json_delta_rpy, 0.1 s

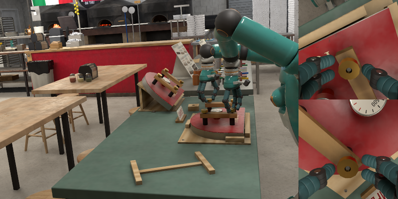R 471 -220 112, 0 0 -100, 71 70 1, 36, tips 0 -27 145, 12 27 146, -12 26 147. L 351 -34 112, 0 0 -100, 48 88 0, 37, tips 0 27 145, 12 -26 147, -12 -27 147. Base. Camera 285 1494 522, 27 -94 -22, -96 -26 -8

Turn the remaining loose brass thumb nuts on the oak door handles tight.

{"right": {"position": {"x": -0.1, "y": 0.2, "z": -1.0}}}
